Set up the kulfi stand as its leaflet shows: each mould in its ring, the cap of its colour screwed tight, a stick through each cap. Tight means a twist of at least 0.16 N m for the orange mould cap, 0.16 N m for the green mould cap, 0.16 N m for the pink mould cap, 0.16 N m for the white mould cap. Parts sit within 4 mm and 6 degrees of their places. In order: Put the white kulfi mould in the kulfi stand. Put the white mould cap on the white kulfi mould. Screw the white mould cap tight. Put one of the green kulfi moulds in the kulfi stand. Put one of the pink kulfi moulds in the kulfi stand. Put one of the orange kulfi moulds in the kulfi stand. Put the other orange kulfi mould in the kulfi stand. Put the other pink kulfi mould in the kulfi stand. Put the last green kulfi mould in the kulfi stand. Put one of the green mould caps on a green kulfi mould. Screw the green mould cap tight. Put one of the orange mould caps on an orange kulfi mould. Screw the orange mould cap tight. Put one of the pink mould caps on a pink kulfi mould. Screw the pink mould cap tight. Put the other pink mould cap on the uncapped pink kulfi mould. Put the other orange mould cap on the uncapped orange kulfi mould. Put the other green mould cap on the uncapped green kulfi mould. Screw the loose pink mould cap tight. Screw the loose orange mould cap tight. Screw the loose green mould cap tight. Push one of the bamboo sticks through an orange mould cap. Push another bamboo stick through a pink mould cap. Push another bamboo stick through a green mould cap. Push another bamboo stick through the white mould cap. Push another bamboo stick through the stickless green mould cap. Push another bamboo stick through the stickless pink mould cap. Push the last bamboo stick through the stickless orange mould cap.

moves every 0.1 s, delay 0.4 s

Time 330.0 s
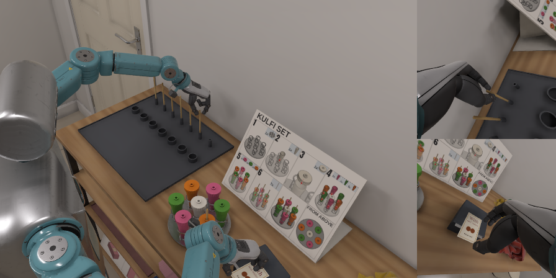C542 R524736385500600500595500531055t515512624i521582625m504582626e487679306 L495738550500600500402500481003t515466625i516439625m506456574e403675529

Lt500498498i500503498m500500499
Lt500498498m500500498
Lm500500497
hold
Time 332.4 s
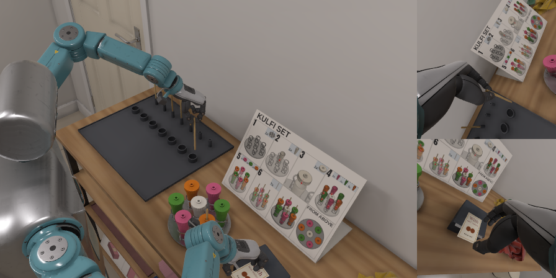C542 R523736386500600500595500531055t515512624i521582625m504582626e487679306 L491712504500600500402500481000t515462624i516444625m506456571e399653526

L495494446
L495493446
L495493447
L495494447
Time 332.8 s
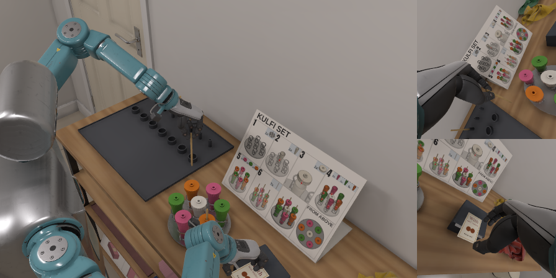C542 R524736386500600500595500531055t515512624i521582625m504582626e487679306 L489709481500600500402500481000t515462624i516444625m506456571e405646520

L495494447e520486466
L495496450
L496499456
L497503467
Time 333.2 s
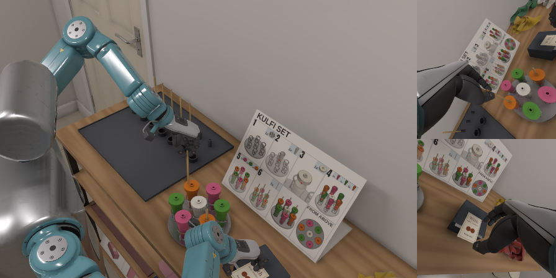C542 R524736385500600500595500531055t515512624i521582625m504582626e487679306 L487706458500600500402500481000t515462624i516444625m506456571e414640509

L498506478
L499508489
L499507496
L500505499
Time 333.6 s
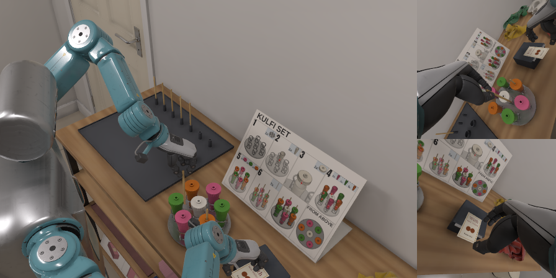C542 R524736385500600500595500531055t515512624i521582625m504582626e487679306 L485705438500600500402500481000t515462624i516444625m506456571e423635495

L500502500
hold
hold
hold
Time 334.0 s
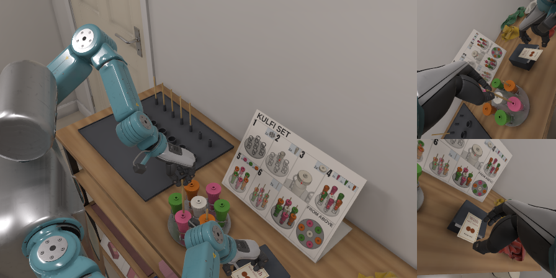C542 R524736385500600500595500531055t515512624i521582625m504582626e487679306 L484708434500600500402500481000t515462624i516444625m506456571e426636490

L500501500
L499503500
L498504500
L499503500
L500502500
hold
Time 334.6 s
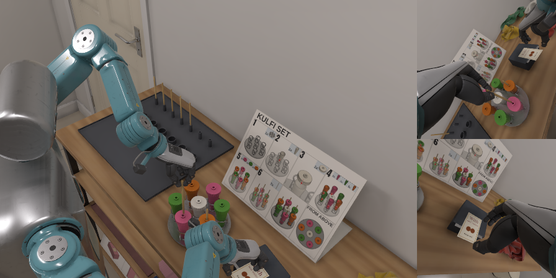C542 R524736385500600500595500531055t515512624i521582625m504582626e487679306 L484708434500600500402500481000t515462624i516444625m506456571e426636490

hold
hold
L499501500
L499503500
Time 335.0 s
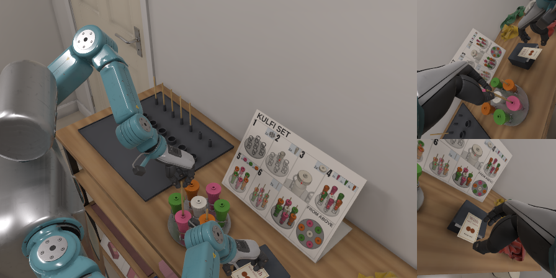C542 R524736385500600500595500531055t515512624i521582625m504582626e487679306 L484710434500600500402500481000t515462624i516444625m506456571e427637490

L499507500
L500512500e503502497
L500521500
L500529500
L500533499
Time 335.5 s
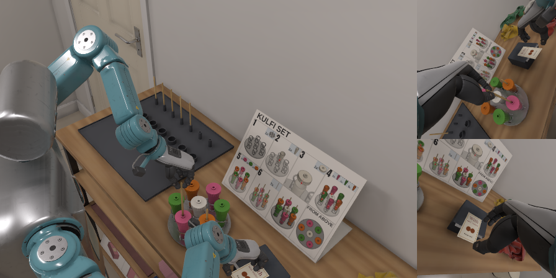C542 R523736385500600500595500531055t515512624i521582625m504582626e487679306 L484711434500600500402500481000t515462624i516444625m506456571e427637490

L500533500
L500532500e511516495
L500529500
L500521500
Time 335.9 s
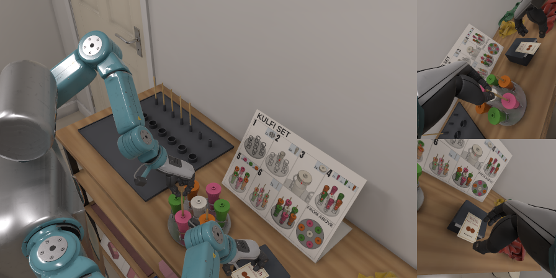C542 R523736385500600500595500531055t515512624i521582625m504582626e487679306 L484721434500600500402500481000t515462624i516444625m506456571e430640489

L500512500t501497500i500502500m500500499e505513503
hold
hold
L500500500
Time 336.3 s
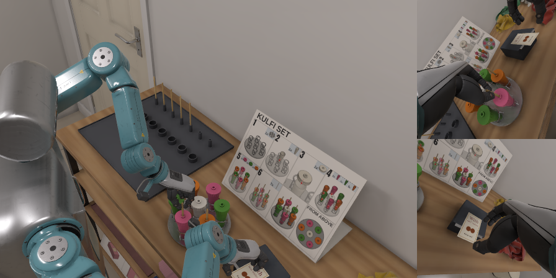C542 R524736385500600500595500531055t515512624i521582625m504582626e487679306 L483734433499600500402499481000t515462624i516444625m506456571e435647487

hold
Lt501498499
Lt500499500i500501500
Lt500501500i500499500
Lt500502500i500498500
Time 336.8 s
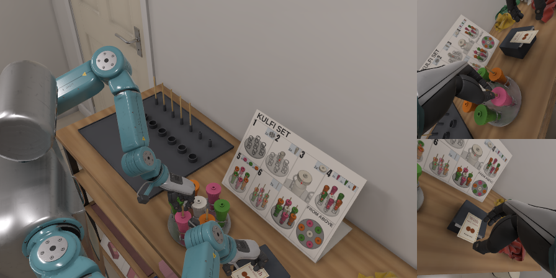C542 R524736385500600500595500531055t515512624i521582625m504582626e487679306 L483735433500600500402500481000t515461625i516443626m506456570e436651488

Lt500502500i500498500
Lt500503500i500497500
Lt500505500i499496500m500500501
Lt500504500i499497500m500500502
Li500499500
Lm500500502
L500499500m500500502
L500495500
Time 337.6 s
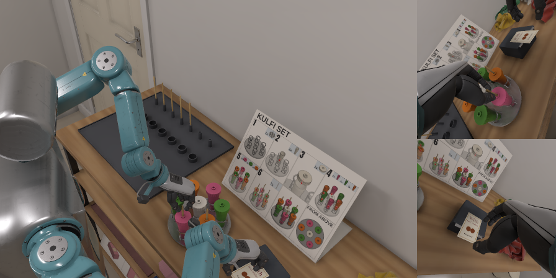C542 R524736385500600500595500531055t515512624i521582625m504582626e487679306 L483736433500600500402500481003t515466625i516440626m507456571e436651488

L500488501
L500480503
L500474506
L500474515
L500479526t500501500i499498500
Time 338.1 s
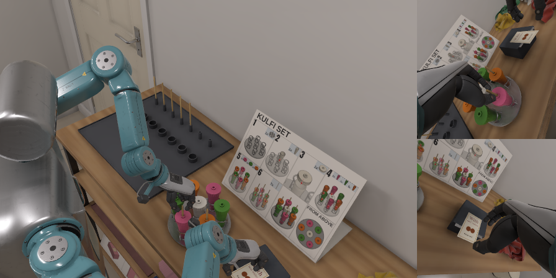C542 R524736385500600500595500531055t515512624i521582625m504582626e487679306 L483735433500600500402500481005t515468625i516439626m507456574e436650488

L501488539t500507500i499493500e478493529
L501497549e475498534
L501502554e473503536
L501504556e471507536
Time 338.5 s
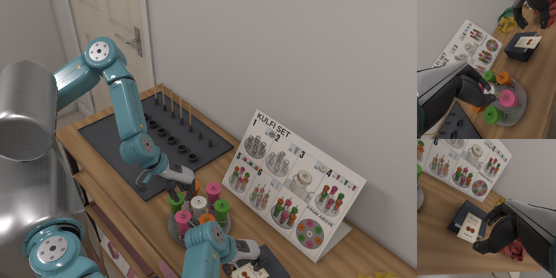C542 R524736385500600500595500531055t515512624i521582625m504582626e487679306 L484725437500600500402500481005t515468625i516439626m507456574e431645492

L501504557e470509534
L501505557e470509530
L501505556e471509526
L501505556
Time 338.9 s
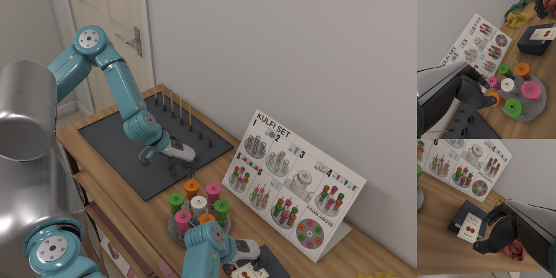C542 R523736385500600500595500531055t515512624i521582625m504582626e487679306 L484722456500600500402500481014t515474625i515433626m507456574e421644506

L501504556e472519524
L501505557
L501505557
L501504557e479521515
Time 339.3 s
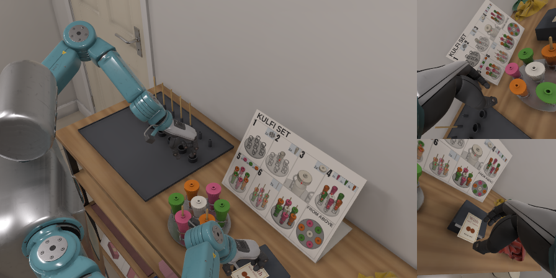C542 R523736385500600500595500531055t515512624i521582625m504582626e487679306 L484724480500600500402500481015t515474625i515432626m507456574e408648519

L501504556e483520512
L500505557e487514508
L501504557
L501504557
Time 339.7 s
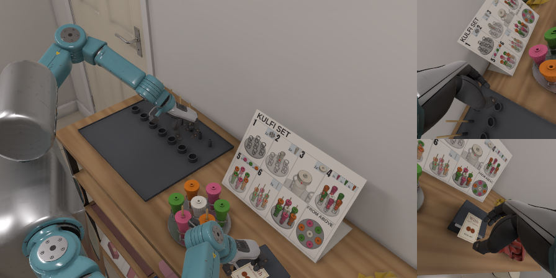C542 R524736386500600500595500531055t515512624i521582625m504582626e487679306 L484726504500600500402500481015t515474625i515432626m507456574e397655528

L501505556
L501505555
L501504550
L501503543
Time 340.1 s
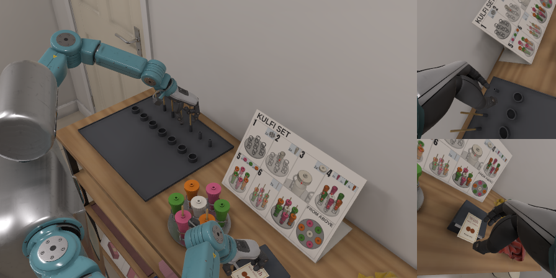C542 R524736385500600500595500531055t515512624i521582625m504582626e487679306 L485728529499600499402499481015t515474625i515432626m507456574e391662532

L501502531
L501501519
L500501509
hold
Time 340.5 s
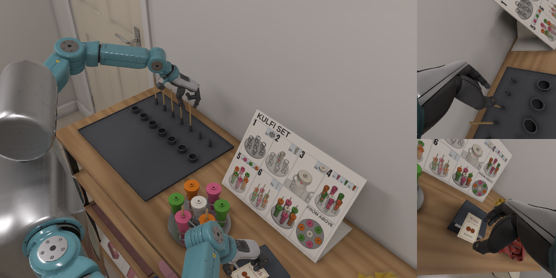C542 R524736386500600500595500531055t515512624i521582625m504582626e487679306 L485730552500600499402499481015t515474625i515432626m507456574e392669533

hold
hold
L500503500
L500508500t500495500i500505500e501499499
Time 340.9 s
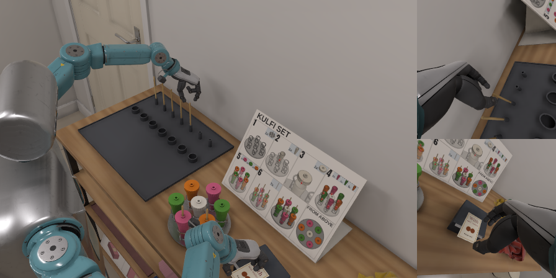C542 R524736385500600500595500531055t515512624i521582625m504582626e487679306 L485731561500600500402500481015t515474625i515432626m507456574e395673532

L500513500t500496499i500504499
L501514500t500495499i500505499m500500498
L500513500t500498500i500502500m499500500
L501508500t500498500i500503500m500500499
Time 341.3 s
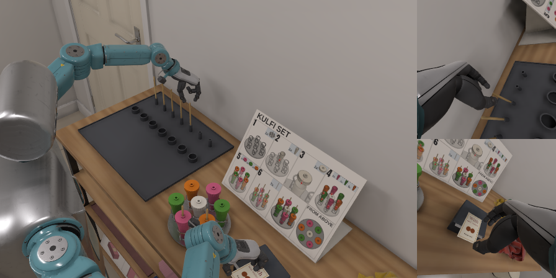C542 R524736385500600500595500531055t515512624i521582625m504582626e487679306 L485732561500600500402500481015t515474625i515432626m507456574e395673532

L500505500m500500499
Lt500501500i500501500m500500501
Lt500498499i500503499m500501500
Lt500499500i500502500m500500502
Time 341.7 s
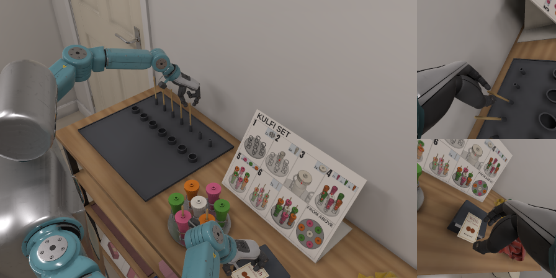C542 R524736385500600500595500531055t515512624i521582625m504582626e487679306 L485737561500600500402500481008t515470624i515437625m506456573e396675532

Lt500496500i501505500
hold
Lt500496500i501504500
Lt499496500i500505500
Lt500496500
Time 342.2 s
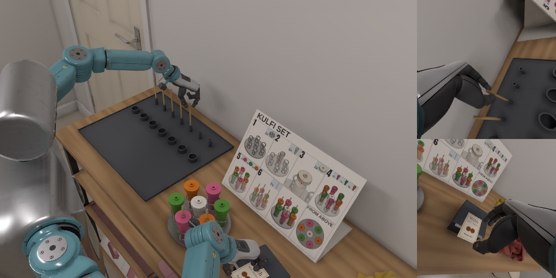C542 R524736385500600500595500531055t515512624i521582625m504582626e487679306 L485738561500600500402500481004t515468624i516441625m506457574e396675532

Lt500496500i500505500
Lt501498499i501503499m500500499
L500500500m500500498
Lm500500497
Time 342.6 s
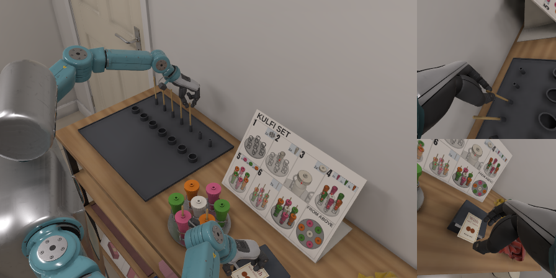C542 R524736385500600500595500531055t515512624i521582625m504582626e487679306 L485738561500600500402500481000t515464624i516445626m506456574e396675532

Lt500498499i500501499m500500497
hold
hold
L500495500
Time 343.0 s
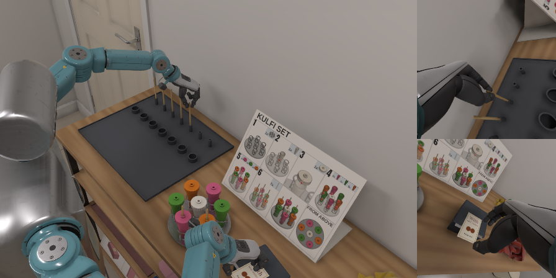C542 R524736385500600500595500531055t515512624i521582625m504582626e487679306 L485738561500600500402500481000t515464624i517446626m506456573e396675532

L500488500
L500478500
L500470500
L500463499
L501460495
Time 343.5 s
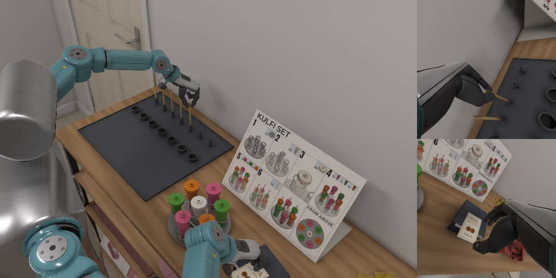C542 R524736385500600500595500531055t515512624i521582625m504582626e487679306 L485737561500600500402500481000t515464624i516446625m506456571e396675532

L503464487e497480498
Re500499499 L506473478e498481497
L508483466500501500500e499483497
L511491456
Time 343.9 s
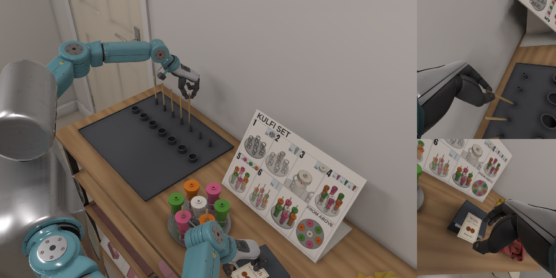C542 R524736385500600500595500531055t515512624i521582625m504582626e487679306 L485725561500600500402500481000t515464624i516445625m506456571e395670532

L512495450500501500500
L512497448500502500500
L512498448499502500500e510486492
L513498448499502500500
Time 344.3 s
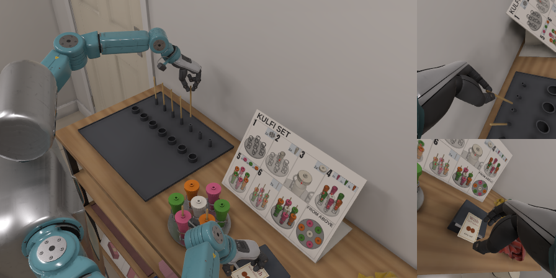C542 R523736385500600500595500531055t515512624i521582625m504582626e487679306 L487713552500600500402500481000t515464624i516445625m506456571e394662531

L513498448
L513498447500501500500
L512498447500502500500
L512498448e520487483
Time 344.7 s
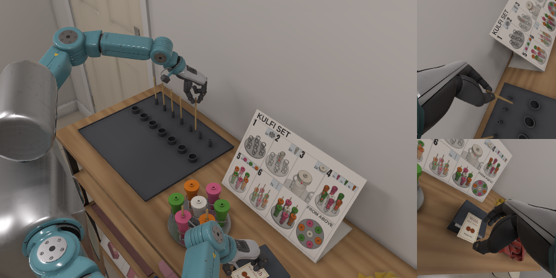C542 R523736385500600500595500531055t515512624i521582625m504582626e487679306 L493711530500600500401500483000t515464624i516445625m506456571e397657528

L512498448e523487480
L512498448499501500500e524490479
L512498447499502500500e525490476
L513498448500502500500
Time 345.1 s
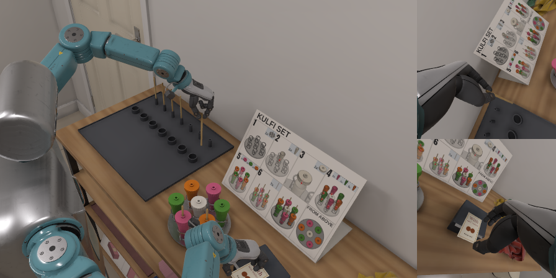C542 R524736385500600500595500531055t515512624i521582625m504582626e487679306 L498711508500600500401500485000t515464624i516445625m506456571e404652523

L513498448
L513498448500501500500
L512498448500502499500e524496468
L512498449e522496466
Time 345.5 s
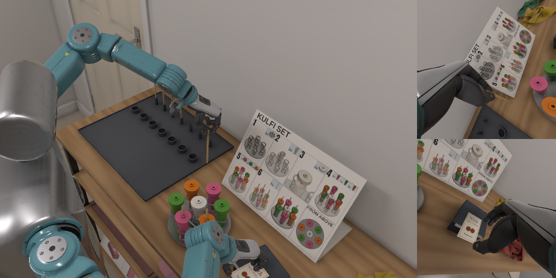C542 R523736385500600500595500531055t515512624i521582625m504582626e487678306 L503710486500600500401500487000t515464624i516445625m506456571e414647514

L511498453e520499468
L509498460500501500500e516500472
L507499472e512502479
L504500482499501500500e507501487
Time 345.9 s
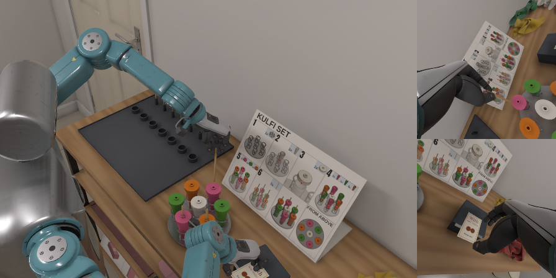C542 R524736385500600500595500531055t515512624i521582625m504582626e487678306 L509709463500600500401500489000t515464624i516445625m506456571e425645501

L502500492
L500500498
hold
hold
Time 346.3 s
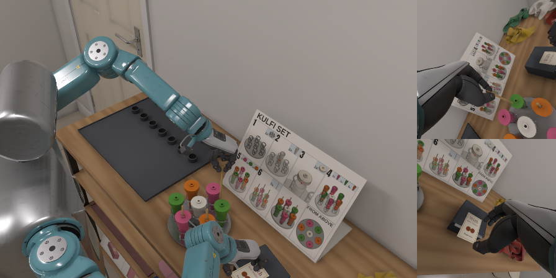C542 R524736385500600500595500531055t515512624i521582625m504582626e487678306 L513708446500600500400500490000t515464624i516445625m506456571e432645489

L501501500
L501502500
L501503500
L501503500
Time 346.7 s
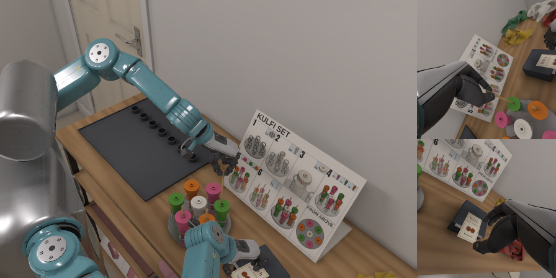C542 R523736385500600500595500531055t515512624i521582625m504582626e487678306 L513708444500600500400500491000t515464624i516445625m506456571e433645488

hold
hold
hold
L500500501
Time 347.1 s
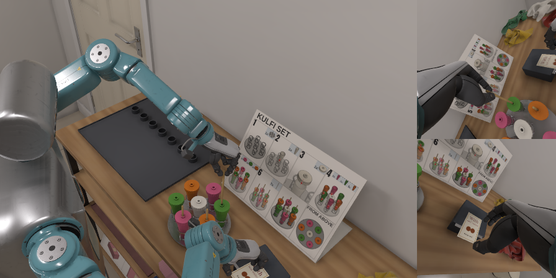C542 R523736385500600500595500531055t515512624i521582625m504582626e487678306 L514709444500600499400500491000t515464624i516445625m506456571e433645488

hold
L500500501501500500500
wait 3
L501501500
L501503500
